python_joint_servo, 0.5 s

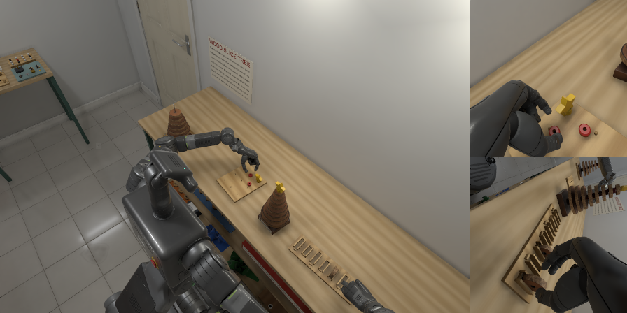R joints 26 75 -16 64 122 -83 -130, 438 -556 87, 53 4 -85, -7 100 0, 28, tips 15 25 125, 23 68 125, 7 69 126, -10 40 66, -21 39 60. L joints 59 43 -55 87 84 -58 8, 545 150 70, -20 -35 -92, -87 50 0, 20, tips 15 -23 124, 15 -71 125, 7 -43 74, -10 -41 66, -21 -39 60. Torso joints 266. Base. Camera -116 -528 1253, 42 51 -75, 77 -64 0
right.servo_j([0.453, 1.309, -0.285, 1.109, 2.127, -1.445, -2.266])
right.gripper.move(0.028)
right.move_thumb(0.015, 0.025, 0.125)
right.move_index(0.023, 0.068, 0.125)
right.move_middle(0.007, 0.069, 0.126)
right.move_ring(-0.010, 0.040, 0.066)
right.move_little(-0.021, 0.039, 0.060)
left.servo_j([1.031, 0.757, -0.962, 1.513, 1.466, -1.018, 0.139])
left.gripper.move(0.020)
left.move_thumb(0.015, -0.023, 0.124)
left.move_index(0.015, -0.071, 0.125)
left.move_middle(0.007, -0.043, 0.074)
left.move_ring(-0.010, -0.041, 0.066)
left.move_little(-0.021, -0.039, 0.060)
torso.move(0.266)
base.move(0.000, 0.000, 0.000)

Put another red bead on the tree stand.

right.servo_j([0.511, 1.259, -0.311, 1.080, 2.073, -1.450, -2.261])
left.servo_j([1.031, 0.757, -0.961, 1.514, 1.466, -1.019, 0.140])
